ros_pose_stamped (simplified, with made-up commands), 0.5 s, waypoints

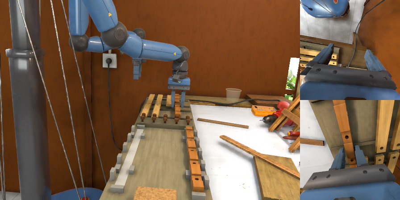R 522 -25 60, 0 0 -100, -98 22 0, 32. L 364 305 137, 0 -1 -100, 21 98 -1, 94. Base. Camera 241 -1128 349, 13 96 -24, 99 -13 4
right_pose: {position: {x: 0.5218, y: -0.0247, z: 0.0600}, orientation: {x: 0.624, y: -0.782, z: 0.001, w: 0.001}}
right_gripper: {position: 0.0321}
left_pose: {position: {x: 0.3638, y: 0.3046, z: 0.1373}, orientation: {x: -0.108, y: -0.994, z: 0.003, w: 0.001}}
left_gripper: {position: 0.0936}
base: {forward: 0.0000, left: 0.0000, turn_left: 0.000}

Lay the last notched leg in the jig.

right_pose: {position: {x: 0.5219, y: -0.0242, z: 0.0537}, orientation: {x: 0.624, y: -0.782, z: 0.001, w: 0.000}}
right_gripper: {position: 0.0001}
left_pose: {position: {x: 0.3639, y: 0.3048, z: 0.1374}, orientation: {x: -0.108, y: -0.994, z: 0.003, w: 0.001}}
base: {forward: -0.0001, left: 0.0000, turn_left: 0.000}
